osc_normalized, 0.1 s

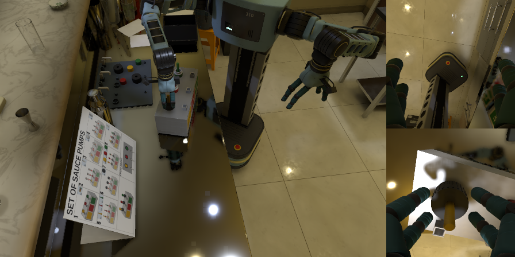R 548 -114 172, 0 0 -100, -79 -62 0, 49, tips 19 -33 131, 19 32 131, -19 32 131, -19 -32 131. L 423 380 337, -1 0 -100, 73 -69 0, 112, tips 19 66 131, 19 -66 131, -19 -66 131, -19 66 131. Base. Camera 1162 379 1000, -52 -31 -80, -51 86 0

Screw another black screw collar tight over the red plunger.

[-0.017, -0.028, 0.127, 0.002, -0.004, 0.042, 0.13, 0.000, 0.000, 0.000, 0.000, 0.000, 0.000, 0.000, 0.000, 0.000, 0.000, 0.000, 0.000, 0.000, 0.000, 0.000, 0.000, 0.000, 0.000, -1.00, 0.000, 0.000, 0.000, 0.000, 0.000, 0.000, 0.000, 0.000, 0.000, 0.000, 0.000, 0.000, 0.000, 0.000, 0.000]
